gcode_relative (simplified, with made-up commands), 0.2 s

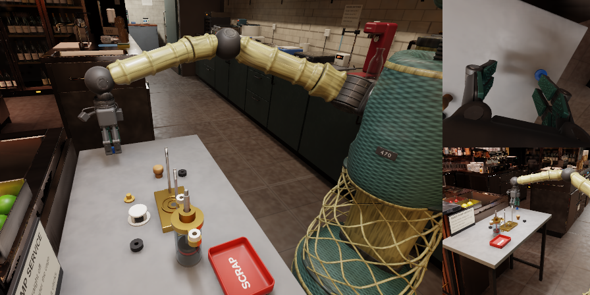R 881 -624 62, 0 0 -100, -25 -97 0, 80. Base. Camera 1037 231 496, -53 -70 -48, -81 59 3

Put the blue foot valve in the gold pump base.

G91 G1 X-4.8 Y-35.0 Z-1.7
